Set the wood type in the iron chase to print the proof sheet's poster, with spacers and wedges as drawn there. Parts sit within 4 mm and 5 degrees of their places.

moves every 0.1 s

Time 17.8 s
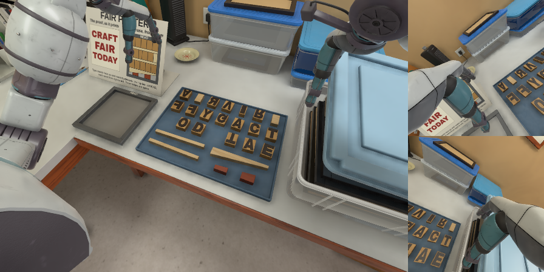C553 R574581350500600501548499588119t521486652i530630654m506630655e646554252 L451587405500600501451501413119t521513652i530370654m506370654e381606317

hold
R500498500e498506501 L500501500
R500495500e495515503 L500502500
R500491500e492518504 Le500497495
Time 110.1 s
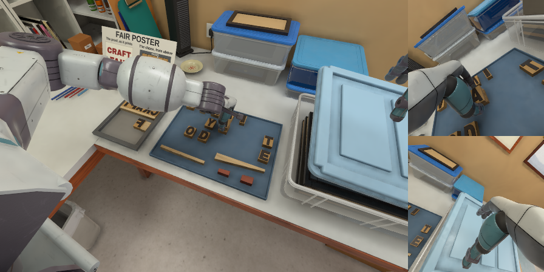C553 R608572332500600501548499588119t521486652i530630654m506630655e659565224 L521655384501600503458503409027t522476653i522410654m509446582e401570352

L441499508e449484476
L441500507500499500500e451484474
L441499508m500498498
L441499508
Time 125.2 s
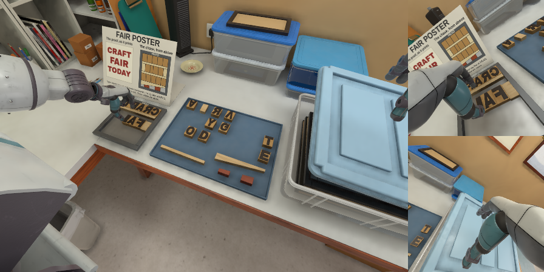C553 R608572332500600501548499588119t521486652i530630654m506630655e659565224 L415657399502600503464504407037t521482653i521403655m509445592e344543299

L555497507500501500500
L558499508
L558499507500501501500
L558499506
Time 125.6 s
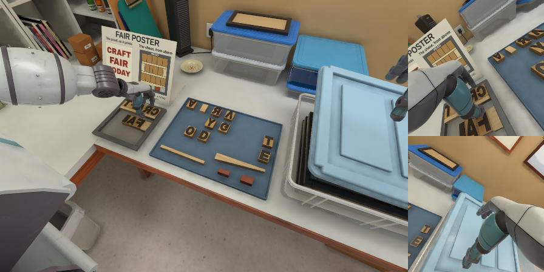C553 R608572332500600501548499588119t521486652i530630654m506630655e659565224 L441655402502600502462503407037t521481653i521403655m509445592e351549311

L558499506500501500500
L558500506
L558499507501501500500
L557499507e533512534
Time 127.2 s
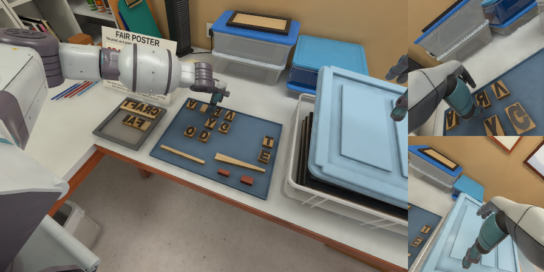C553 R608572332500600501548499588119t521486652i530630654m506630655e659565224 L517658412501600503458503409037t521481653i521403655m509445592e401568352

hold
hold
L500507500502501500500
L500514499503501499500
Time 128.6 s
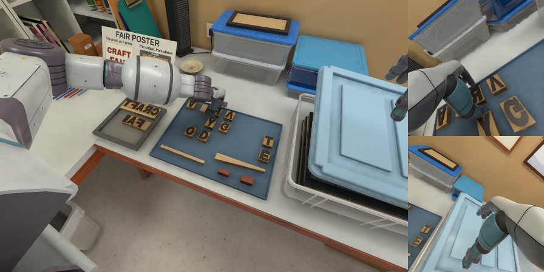C553 R608572332500600501548499588119t521486652i530630654m506630655e659565224 L517667412503600506458506410037t521481653i521403655m509445592e401573352

hold
Li501505500
Lt500497500i500505500
Lt500501500i500501500
Lt500497500i500504500
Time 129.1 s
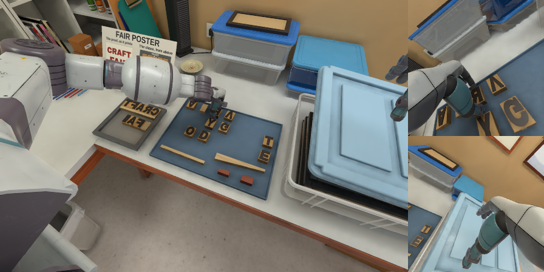C553 R608572332500600501548499588119t521486652i530630654m506630655e659565224 L517667412503600506458506410030t521477653i522408655m509445592e401573352

Lt501492499i501508499m500500496
L500498500t501488498i501511498
L500489500m500500496e498492501
L498478500t501487498i502512498m500500496e494486501
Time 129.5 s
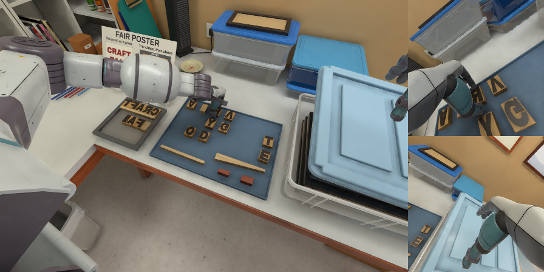C553 R608572332500600501548499588119t521486652i530630654m506630655e659565224 L516664412503600506458507410028t522476653i522410655m509445588e401572351

L487471499m500500496e484483496
L473474497m500500496e473482490
L456482498m500500496
L444494496500499500500
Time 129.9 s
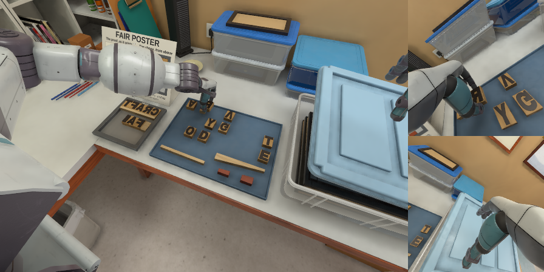C553 R608572332500600501548499588119t521486652i530630654m506630655e659565224 L502655411503600506458507410028t522476653i523410655m509445583e390565347

L439499496m500500496
L439499496
L439500495499499500500
L440499496m500499498
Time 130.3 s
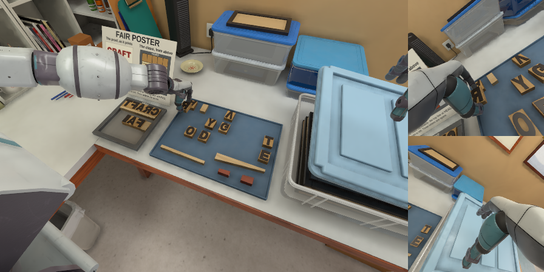C553 R608572332500600501548499588119t521486652i530630654m506630655e659565224 L476655408503600506459507409028t522476653i523410655m509445580e371559334

L440499495
L439499496499499500500
L439499496
L439499496500499500500
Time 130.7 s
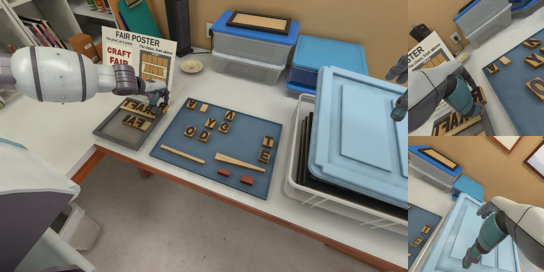C553 R608572332500600501548499588119t521486652i530630654m506630655e659565224 L454655406503600506460506409028t522476653i523410655m509444578e357553319

L440499496500499500500
L440499496
L439499496499499500500e479485468
Re500498500 L439500496e482487468
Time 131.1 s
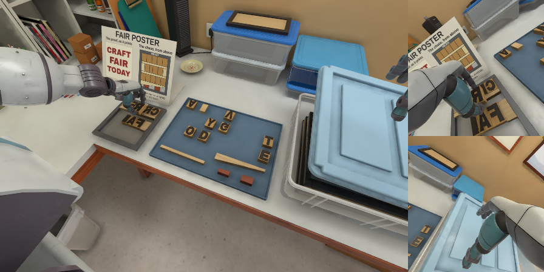C553 R608572332500600501548499588119t521486652i530630654m506630655e659565224 L427654404503600506461507408028t522476653i523410655m509444578e347545304

L441501496500499500500
L446502497
L460513495499499501500
L479516499
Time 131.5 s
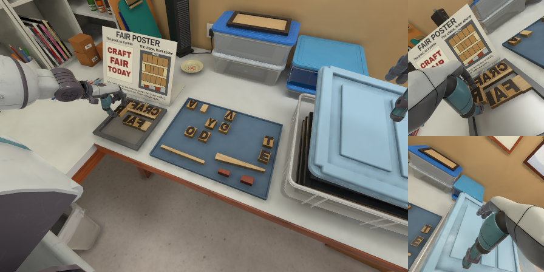C553 R608572332500600501548499588119t521486652i530630654m506630655e659565224 L404657402502600506462506408028t522476653i523410655m509444578e342541295

L492512500
hold
hold
hold
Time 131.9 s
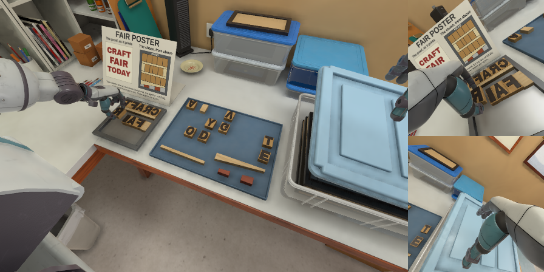C553 R608572332500600501548499588119t521486652i530630654m506630655e659565224 L403659402502600506462506408028t522476653i523410655m509444578e342541296

hold
hold
L500507501500499500500
L500514500
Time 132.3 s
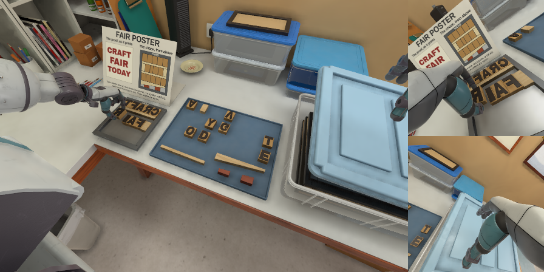C553 R608572332500600501548499588119t521486652i530630654m506630655e659565224 L403661402502600506463506407028t522476653i523410655m509444578e343541296

L500516500
L500514500
L502510499
L503507498
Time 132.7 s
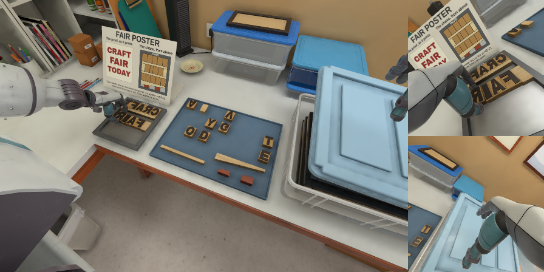C553 R608572332500600501548499588119t521486652i530630654m506630655e659565224 L404667401502600506463506407028t522476653i523410655m509444578e344544299

L502504499
L500503500
L500502500
hold
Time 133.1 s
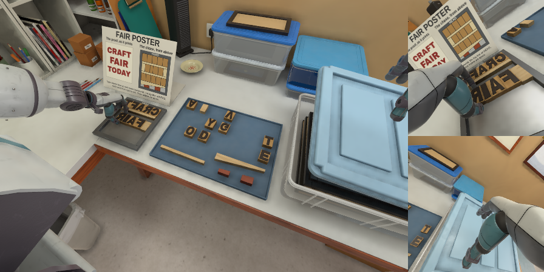C553 R608572332500600501548499588119t521486652i530630654m506630655e659565224 L404668401502600506463506407028t522476653i522410655m509444578e344544300

hold
Lt501491499i500509499
Lt500497500i500503500
Lt500501500i501500500
Li501499500
Lt500501500i500499500
Lt500501500
Lt500503500i499497500
Lt500505500i499494500m500501504
Lt500504500m500500507
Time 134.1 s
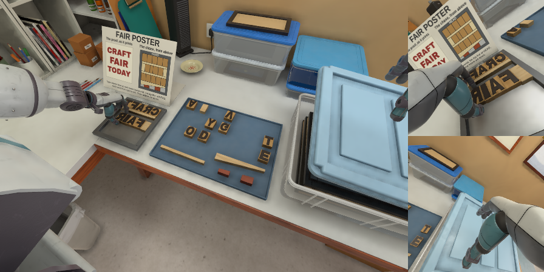C553 R608572332500600501548499588119t521486652i530630654m506630655e659565224 L404668401502600506463506407033t521479653i522406655m509444579e344544300

Lt500502500i500498500m500500507
L500498500m500500508
L500489500m500500507
L502478500m500501506
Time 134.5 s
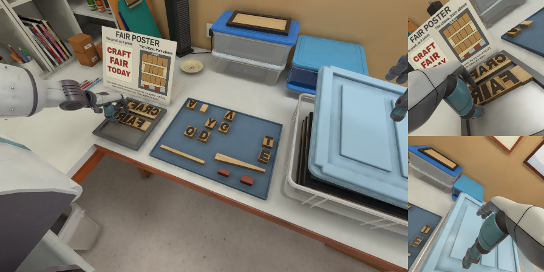C553 R608572332500600501548499588119t521486652i530630654m506630655e659565224 L404666401502600506463506407038t521482653i522403655m509445589e344543299

L512472502
L525472504t500499500
L542483507499500500500
L554494509
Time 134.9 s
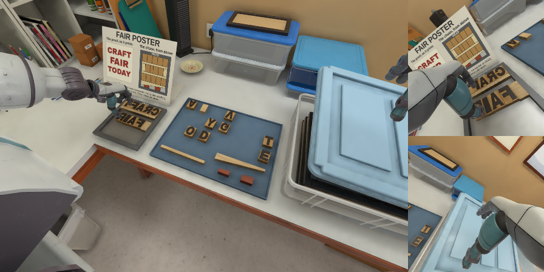C553 R608572332500600501548499588119t521486652i530630654m506630655e659565225 L414655403502600505463506407037t521482653i522403655m509446592e344543300

L560499510
L559500510
L560499510500500500500
L559498509499499500500
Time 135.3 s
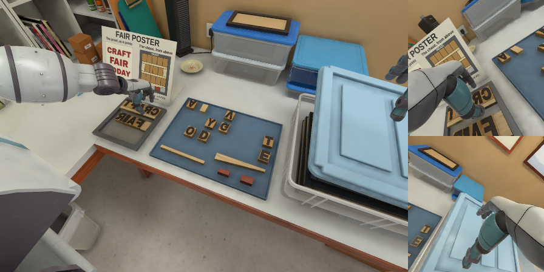C553 R608572332500600501548499588119t521486652i530630654m506630655e659565224 L439655408502600505463505407037t521481653i522403655m509446592e352549313

L559499509e528514536
L559499510
L560498511
L559500509500500501500
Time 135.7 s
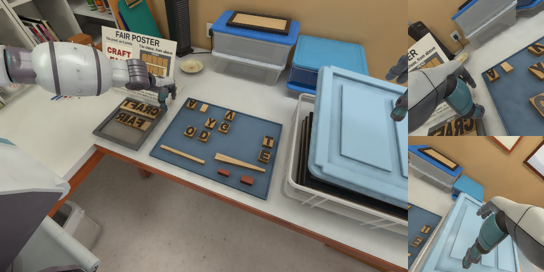C553 R608572332500600501548499588119t521486652i530630654m506630655e659565224 L465654412502600503464504407037t521481653i522403655m509446592e365555328

L559500508
L559499509e541511533
L558500509500500500500
L554502509
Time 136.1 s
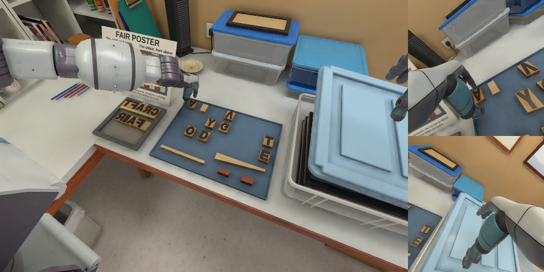C553 R608572332500600501548499588119t521486652i530630654m506630655e659565224 L487654416502600503464503407037t521481653i522403655m509446592e382561343

L539509505
L522513503500500500500
L508510501
L502503500
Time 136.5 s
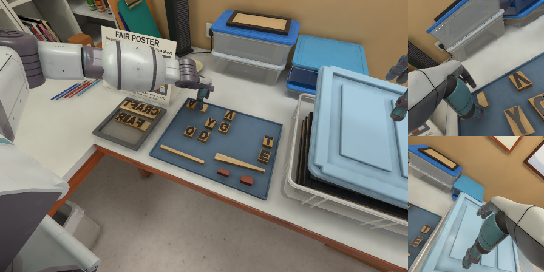C553 R608572332500600501548499588119t521486652i530630654m506630655e659565224 L501658418501600502464502407037t521481653i522403655m509446592e392565348

hold
hold
L499508500
L499516499
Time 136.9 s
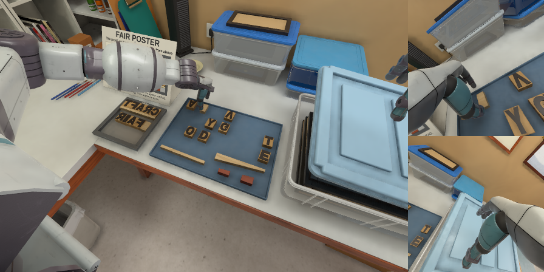C553 R608572332500600501548499588119t521486652i530630654m506630655e659565224 L501659419501600503464503407037t521481653i522403655m509446592e392566348

L499519499
L499517499e504504501
L499513498
L500510497
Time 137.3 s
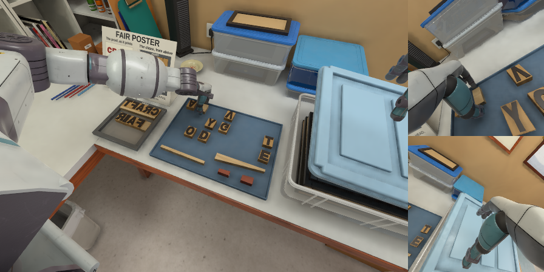C553 R608572332500600501548499588119t521486652i530630654m506630655e659565224 L501666418501600502464503407037t521481653i522403655m509446592e393568349

L500506498
hold
hold
hold
Lt500497500i500504500
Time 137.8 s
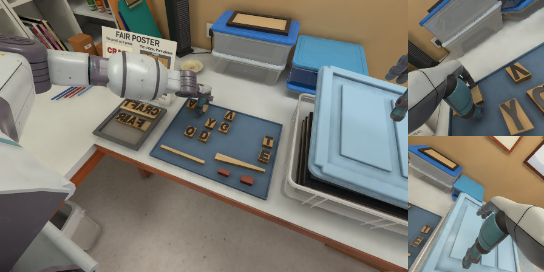C553 R608572332500600501548499588119t521486652i530630654m506630655e659565224 L501668418501600503464503407036t521481653i522403655m509446592e393569349

Lt500495500i500505500
Li500506500
Lt500496500i501506500
Lt500496500
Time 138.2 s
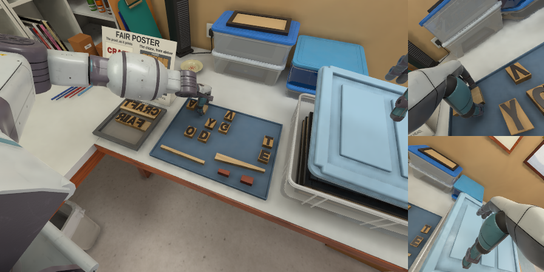C553 R608572332500600501548499588119t521486652i530630654m506630655e659565224 L501668418501600503464503407030t521477653i522408655m509446592e393569349

Lt500498500i500504499
Lt501493499i501508498m500500497
Lt501489498i501512497m500501496
L500494500t501488498
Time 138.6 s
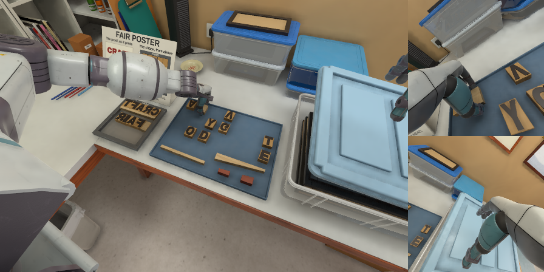C553 R608572332500600501548499588119t521486652i530630654m506630655e659565224 L501668417501600503464503407028t521477653i522411654m509446589e393569349

L500484500t501487498i501512498m500500496
L495474499m500500496
L486470498m500500496
L470475497t501488498m500500496
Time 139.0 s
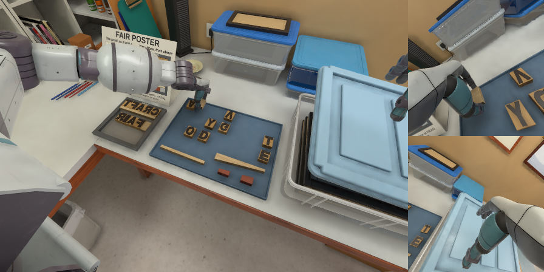C553 R608572332500600501548499588119t521486652i530630654m506630655e659565224 L497657417502600503464503407028t522476653i522410654m509446585e389565347

L455487495e465483480
L444496494m500500496
L441499495
L441500494
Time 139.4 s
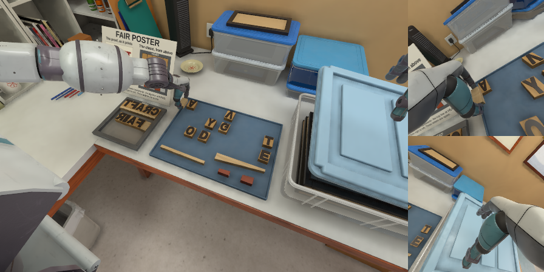C553 R608572332500600501548499588119t521486652i530630654m506630655e659565224 L477655414501600503464503407028t522476653i522410654m509446581e373559336

L442499494m500499498
L443499494500501500500
L442499494
L442499494
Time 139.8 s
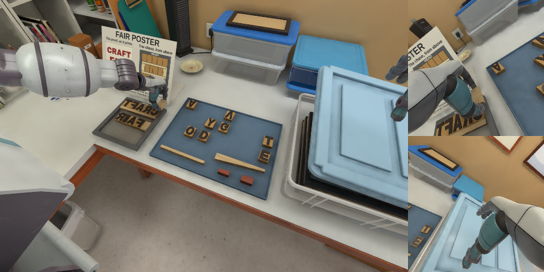C553 R608572332500600501548499588119t521486652i530630654m506630655e659565224 L449655411501600504463504407028t522476653i522410654m509445579e358553321

L442499494499500500500
L442500494
L442499495
L442499494
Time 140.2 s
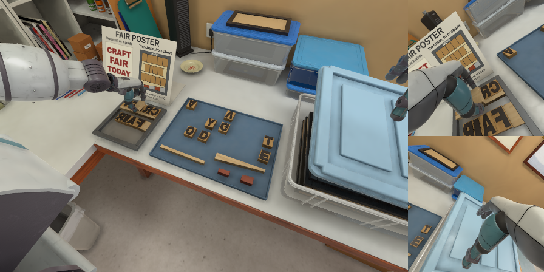C553 R608572332500600501548499588119t521486652i530630654m506630655e659565224 L424654408501600503463503407028t522476653i522410654m509445579e349547308

L442499494e482489470
L443501494
L446503495500501500500
L457509495
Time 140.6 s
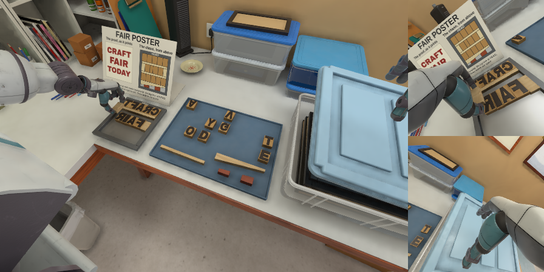C553 R608572332500600501548499588119t521486652i530630654m506630655e659565224 L400655405501600503463503407028t522476653i522410654m509445579e343542296

L474515498
L489516499
L496509500
hold
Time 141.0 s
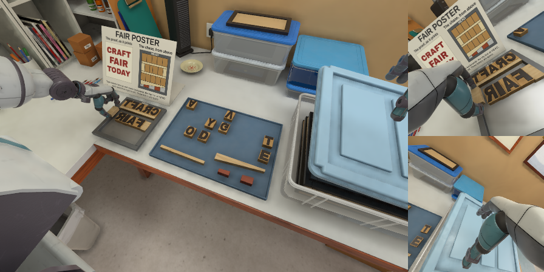C553 R608572332500600501548499588119t521486652i530630654m506630655e659565224 L395660404501600503463503407028t522476653i522410654m509445579e342541296

hold
hold
hold
L501505501
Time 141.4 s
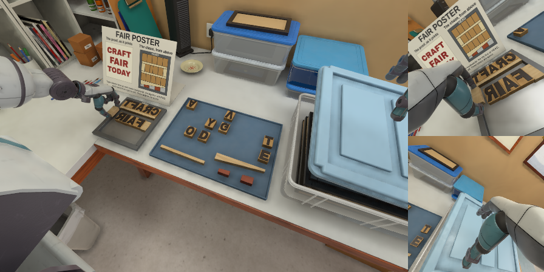C553 R608572332500600501548499588119t521486652i530630654m506630655e659565224 L395660405501600503463503407028t522476653i522410654m509445579e343541296

L501509501
L501509500
L500506500
L501503499
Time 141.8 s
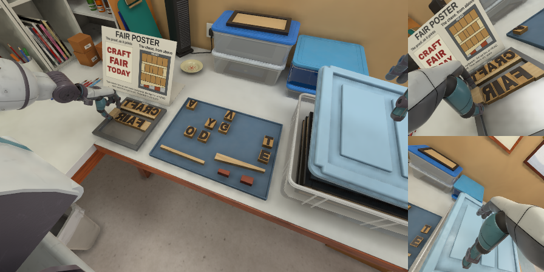C553 R608572332500600501548499588119t521486652i530630654m506630655e659565224 L396663405501600503463503407028t522476653i522410654m509445579e343542298

L502502499
L502502499
L501503500
L501506500
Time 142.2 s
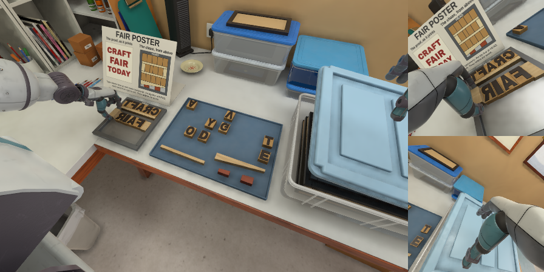C553 R608572332500600501548499588119t521486652i530630654m506630655e659565224 L396664405501600503463503407028t521476653i522410654m509445579e344543298

L500509500
L500511500
L501509500
hold
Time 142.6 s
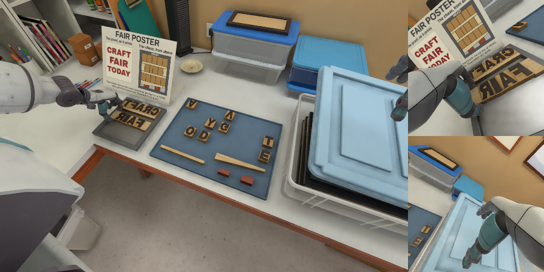C553 R608572332500600501548499588119t521486652i530630654m506630655e659565224 L396668404501600503463503407028t521476653i522410654m509445579e344544300

L500502499
hold
hold
Lt502491499i501509499m500499500
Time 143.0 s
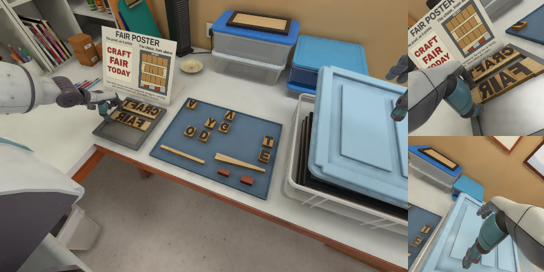C553 R608572332500600501548499588119t521486652i530630654m506630655e659565224 L396668404501600503463503407028t521476653i522410654m509445579e345544300

Lt500497500i500503500
Lt500501500i500499500m500501500
Lm500501500
Lt500501500
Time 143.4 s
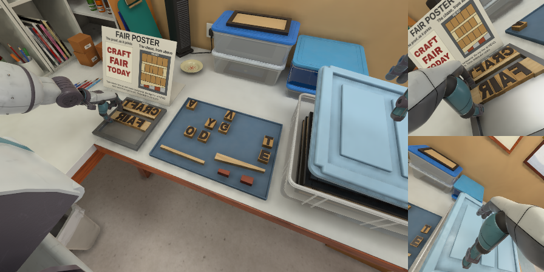C553 R608572332500600501548499588119t521486652i530630654m506630655e659565224 L396668404501600503463503407031t521478653i522408655m509446579e344544300

Lt500501500i500499500
Lt500503500i500497500
Lt500505500i499495500
Lt500503500m500500502
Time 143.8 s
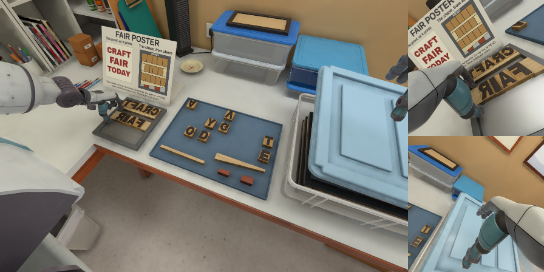C553 R608572332500600501548499588119t521486652i530630654m506630655e659565224 L396668404501600503463503407036t521481653i521405655m509446579e344544300

Li500497500m500500507
L500498500m500499509
L500488500m500500508
L501478499
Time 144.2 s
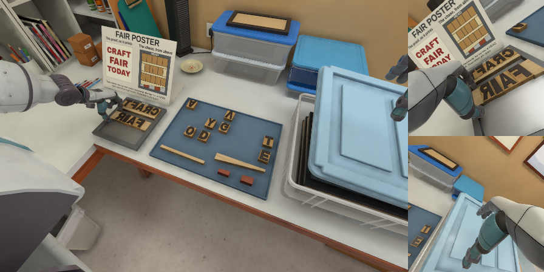C553 R608572332500600501548499588119t521486652i530630654m506630655e659565224 L396665404501600503463503407037t521482653i522403655m509445588e344543299

L509471495t500499500m500501504
L518471488500499500500e492495483
L532480479m500500503e493499485
L544492471501498499500e496504491
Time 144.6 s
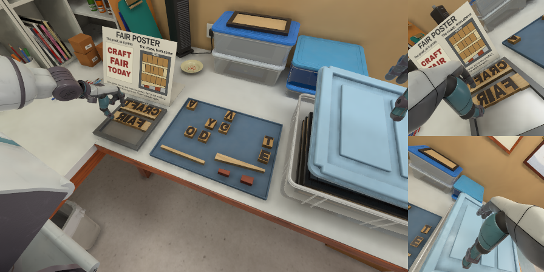C553 R608572332500600501548499588119t521486652i530630654m506630655e659565224 L404656400501600503464503407036t521481653i522403655m509446591e341541293

L550500467501498499500e499508497
L551499468502498499500
L551499467
L550499467501499500500
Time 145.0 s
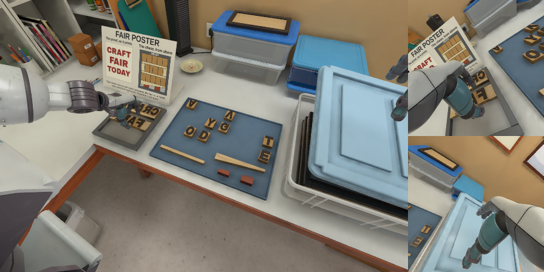C553 R608572332500600501548499588119t521486652i530630654m506630655e659565224 L428655384502600506466506406036t521481653i522403655m509446592e341544292

L550500467501498499500
L550500467501498499500
L550500467501499500500
L550499467501499500500
